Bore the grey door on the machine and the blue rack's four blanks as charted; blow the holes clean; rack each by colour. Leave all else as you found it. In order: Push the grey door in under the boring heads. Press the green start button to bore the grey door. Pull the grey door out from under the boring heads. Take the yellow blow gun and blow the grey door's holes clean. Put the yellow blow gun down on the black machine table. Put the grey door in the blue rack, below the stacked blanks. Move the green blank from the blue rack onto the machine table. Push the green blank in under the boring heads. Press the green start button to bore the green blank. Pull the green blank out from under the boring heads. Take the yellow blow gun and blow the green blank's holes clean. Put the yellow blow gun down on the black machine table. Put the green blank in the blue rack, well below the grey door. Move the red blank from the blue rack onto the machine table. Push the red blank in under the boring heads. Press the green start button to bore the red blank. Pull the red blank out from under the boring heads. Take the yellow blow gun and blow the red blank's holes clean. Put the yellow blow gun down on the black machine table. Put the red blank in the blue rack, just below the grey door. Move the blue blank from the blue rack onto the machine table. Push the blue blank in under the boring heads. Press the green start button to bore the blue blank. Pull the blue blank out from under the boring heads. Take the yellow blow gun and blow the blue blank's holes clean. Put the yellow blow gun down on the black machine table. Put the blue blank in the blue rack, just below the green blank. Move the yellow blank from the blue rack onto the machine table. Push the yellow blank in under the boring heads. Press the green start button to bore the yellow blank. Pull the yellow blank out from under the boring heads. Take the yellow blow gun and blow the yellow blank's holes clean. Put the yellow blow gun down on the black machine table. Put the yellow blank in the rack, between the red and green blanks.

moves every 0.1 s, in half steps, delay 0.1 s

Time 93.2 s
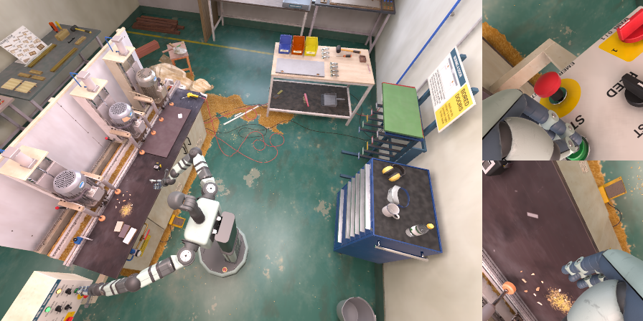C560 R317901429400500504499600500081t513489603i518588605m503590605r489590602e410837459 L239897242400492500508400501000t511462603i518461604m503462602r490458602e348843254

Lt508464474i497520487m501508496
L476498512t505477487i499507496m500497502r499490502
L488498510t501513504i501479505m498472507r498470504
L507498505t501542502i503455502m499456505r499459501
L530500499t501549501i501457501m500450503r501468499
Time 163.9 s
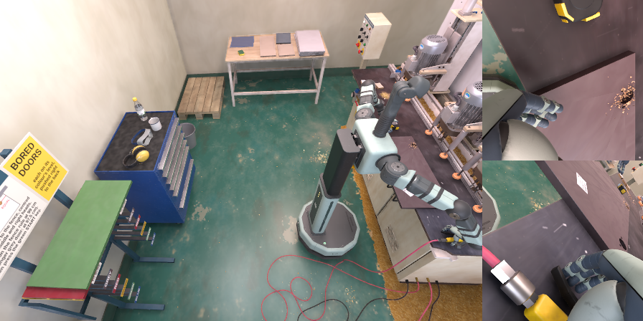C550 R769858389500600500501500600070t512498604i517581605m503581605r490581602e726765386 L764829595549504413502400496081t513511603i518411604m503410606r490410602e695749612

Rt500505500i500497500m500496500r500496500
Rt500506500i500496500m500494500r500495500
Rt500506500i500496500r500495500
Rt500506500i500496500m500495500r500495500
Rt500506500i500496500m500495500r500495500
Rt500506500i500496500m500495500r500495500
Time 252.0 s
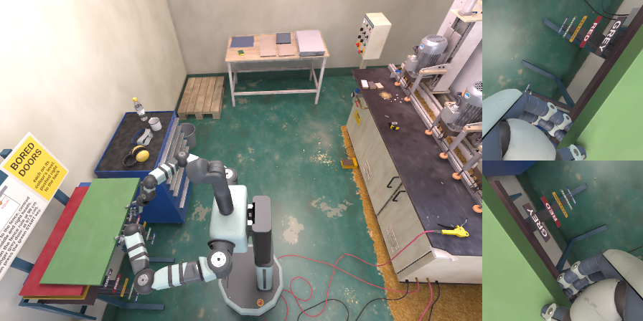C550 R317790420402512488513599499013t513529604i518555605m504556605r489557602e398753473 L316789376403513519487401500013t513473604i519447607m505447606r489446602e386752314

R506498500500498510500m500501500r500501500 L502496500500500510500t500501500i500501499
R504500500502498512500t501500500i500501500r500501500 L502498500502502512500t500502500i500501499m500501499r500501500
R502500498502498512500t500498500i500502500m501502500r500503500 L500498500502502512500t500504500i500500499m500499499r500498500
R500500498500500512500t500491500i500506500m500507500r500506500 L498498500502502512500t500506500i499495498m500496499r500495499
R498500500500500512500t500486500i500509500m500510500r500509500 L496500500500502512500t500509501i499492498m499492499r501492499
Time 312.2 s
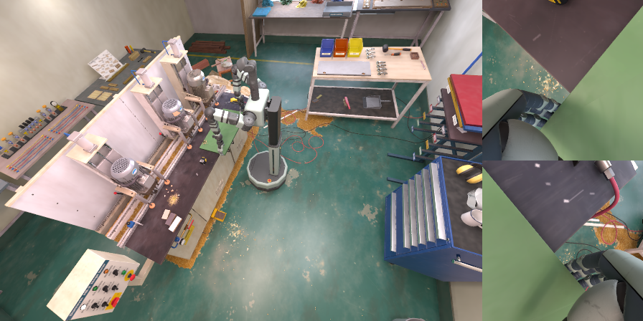C556 R446868647482587454532549581081t513490603i518590604m503591605r490590602e451747662 L396868527518587545533451581081t513511603i518410604m503409605r490410602e402744523

Rm501472500 Lm501528500
Lr501514503
Rm501471500
Rr501486503
Lr500513503
hold
R489498472t500507502i500489504m500487502r501494501 L516500531m500529500
R491498478i500491503m500495501r500499500 L512500526
R494498487t500511502i499489503m500495501 L509500516r500513502
R502500501 L502500501
R508496514i499487504m500492502 L499492490m501524499r501508501
R511478522 L496476487m501519499r501503500
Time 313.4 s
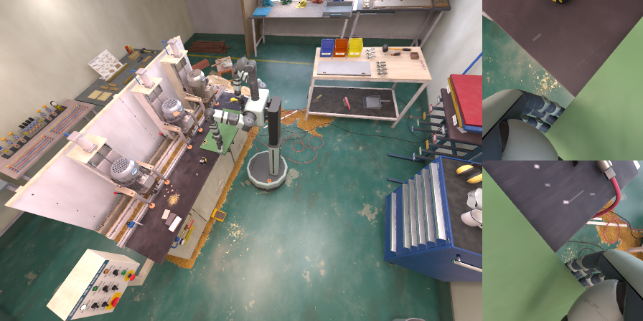C556 R446868648481586452532552580078t513501606i518591603m503592605r490591602e453746664 L396868525519586547532449580078t513511603i518419606m503420606r489420604e402744521

R508462527499496502500t500502500i500491502m500496500 L495460485506498498500m501512499r500494499
R502454529506482505500i500494501m500498500r500499500 L493450485508496500500i500493499m500504500r500490498
R492456529512466507500t500503500i500496500m500498500 L492450486514492498500i500488498m500484501r499490498
R477472534521446508500t500494499i500503499m499500500 L488464487522488498500i500488497m499478500
R466488541526432511500t500494499i500502499m500497500r500497500 L484480490528486496500i500493498m500481499
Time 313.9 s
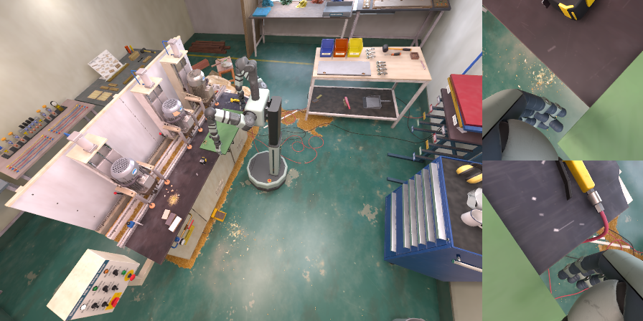C556 R445858656486587454514548587066t513504606i517578606m503586606r490588602e461737666 L393857522518581556528441576078t513511603i518416606m504425607r490412602e406735511

R461496545529424512500m500496500r500495500 L483488491530486497500r500499500
R462498547531420512500m500496500r500495500 L483488493530484497500m500496499
R466500548531418514500t500511501i500494501r500496500 L486488494530484497500
R466500546529418514500t500499500i501500500m500500499r499500500 L488488495530484497500
R468500545531418514500i500501500m500499500r500499500 L486488496532482497500
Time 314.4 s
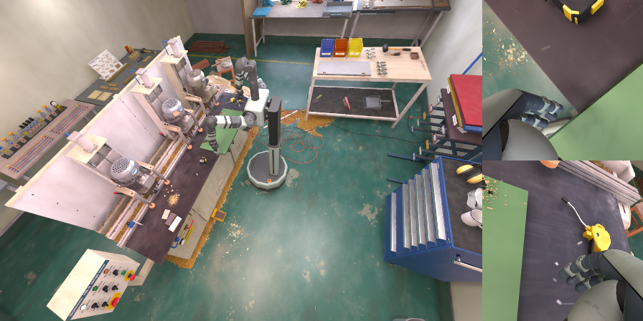C556 R435858669502597476445522581065t513503605i517578606m503582605r490582602e462737666 L388853521511561578516421559081t513511603i518411604m504410605r489410602e409736491

R470500547529418514500t500495499r500499500 L486488496532484497500
R478500546524416511500 L486490494529484498500
R487498548517414509500 L486492496526486496500
R499498546509414508500 L489492497524488497500
R510496547506412505500 L489492497524488497500
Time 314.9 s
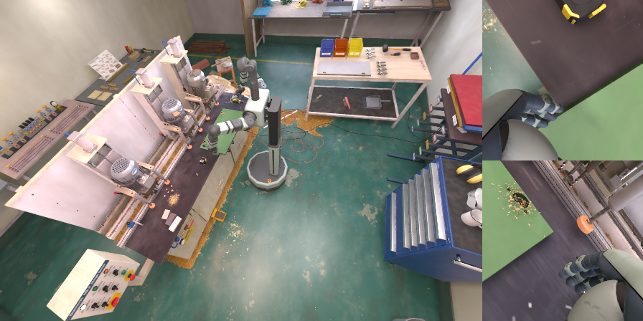C556 R429858683501600499402501520070t513498605i517580606m503581605r490581602e471743676 L383849520500537593507407537081t513511603i518411604m504410605r489410602e414743475

R514496548502412501500 L489492497522488498500
R514496546500412500500 L491492498522488498500
R516496545500412500500 L491492498523488499500
R516496545500412500500 L489494497523488499500
R515496542500418500500 L491494497520488498500
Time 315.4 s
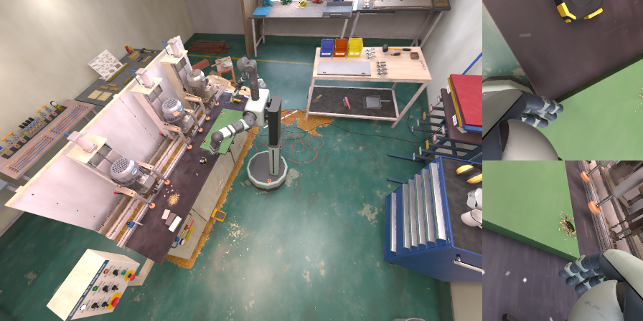C556 R432858696500600500420500441070t513498605i517580606m503581605r490581602e474754681 L379847520489516598502401517081t513511603i518411604m504410605r489410602e418751465

R514498540500428500500 L493492498518490497500
R514498531502446499500 L496494499514492498500
R510496520502468499500 L498496499508494500500
R504496507500484500500 L499498498504498501500
L501498498
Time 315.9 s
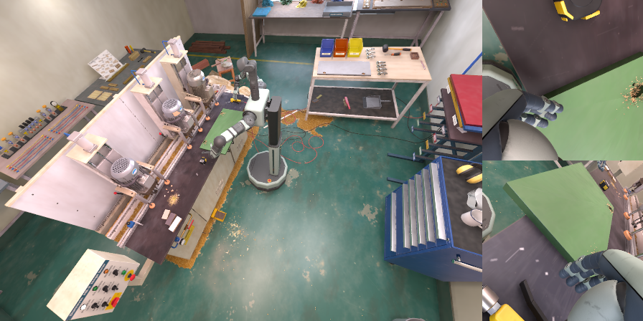C556 R434857705500600500459500409070t513498605i517580606m503581605r490581602e476772685 L377845520482504598499400504081t513511603i518411604m504410605r489410602e422757459

hold
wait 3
R501496498
hold
hold
hold
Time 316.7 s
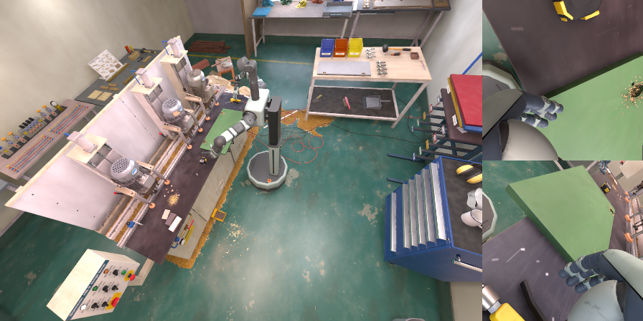C556 R434857705500600500460500408070t513498605i517580606m503581605r490581602e476773685 L377845519483504598499400504081t513511603i518411604m504410605r489410602e422757459

R501508498500502500500
R501520498
R501534498500504500500
R504546499500506500500
R502548499
